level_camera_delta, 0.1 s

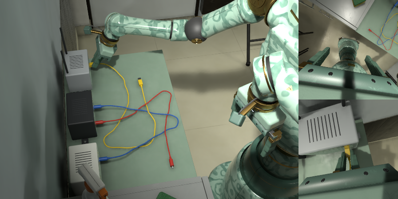R -218 1065 1016, -48 87 -9, -18 0 98, 14. L 240 742 480, 0 100 0, -46 0 89, 110. Base. Camera 1893, 0 79 62, 100 0 0

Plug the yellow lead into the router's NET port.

R500500499500500500486 L500500500
